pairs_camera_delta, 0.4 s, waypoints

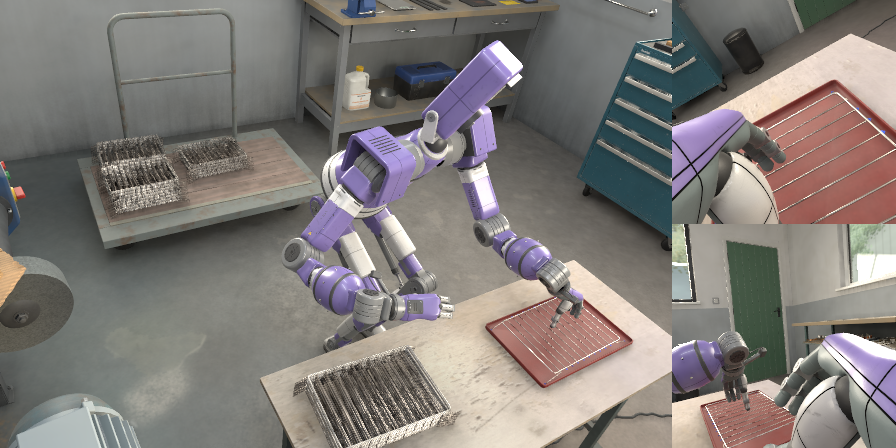R 266 213 1393, 50 20 84, 86 -9 -50, 36, tips 15 21 124, 21 72 126, 4 72 125, -12 73 122. L 704 291 1626, -3 86 51, -86 23 -45, 86, tips 15 4 124, 21 -97 125, 4 -98 125, -12 -98 121. Base. Camera 1738, 10 -79 -60

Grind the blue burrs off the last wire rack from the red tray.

R: grip=+1 thumb thumb_x=+0 thumb_y=+0 thumb_z=+0 middle middle_x=+0 middle_y=+0 middle_z=+0 ring ring_x=+0 ring_y=+1 ring_z=+0 | L: position x=-4 y=+28 z=+21 rotation rx=+0.0 ry=+0.0 rz=+0.0 grip=-1 index index_x=+0 index_y=+1 index_z=+0 middle middle_x=+0 middle_y=+0 middle_z=+0 ring ring_x=+0 ring_y=+1 ring_z=+0 | base forward=+0 left=+0 turn_left=+0.0
